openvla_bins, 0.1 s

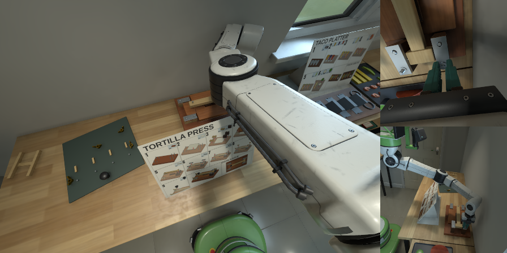R 228 -234 677, 0 45 89, -30 -85 43, 14. Base. Head -17 63. Camera 619, 0 -45 -89

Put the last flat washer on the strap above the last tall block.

128 128 129 128 128 128 12 128 128 128 128 128
